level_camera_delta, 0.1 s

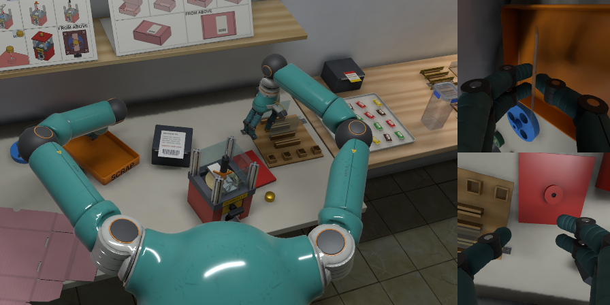R 233 1153 1265, -1 100 0, -78 -1 -62, 47, tips 0 -33 145, 12 32 147, -12 32 147. L -314 1253 1310, -50 74 44, 56 67 -49, 0, tips 0 9 145, 12 -8 147, -12 -7 147. Base. Camera 1318, 8 70 70, 99 -12 0

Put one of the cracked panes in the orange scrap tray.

R500500500500500500499t500500500i500500500m500500500 L500500500500500500502t500503500i500497500m500497500 B500500500
